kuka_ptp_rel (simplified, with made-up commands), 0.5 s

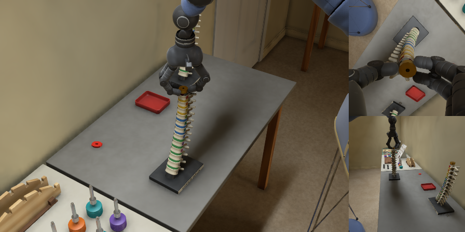R joints 122 28 -107 111 -78 25 161, 690 -76 351, 1 0 -100, 98 18 1, 24, tips 0 -26 159, 15 20 160, -15 21 159. Torso joints 617. Base. Camera 597 1093 1183, 8 -78 -62, -99 -11 0

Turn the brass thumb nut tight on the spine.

PTP_REL {A1 1.75, A2 -0.46, A3 -2.50, A4 0.17, A5 2.31, A6 0.92, A7 -36.60}
GRIP(30.4)
SET_thumb({thumb_x 0.0, thumb_y -2.9, thumb_z 0.0})
SET_index({index_x 0.0, index_y 5.1, index_z 0.1})
SET_middle({middle_x 0.0, middle_y 3.8, middle_z 0.1})
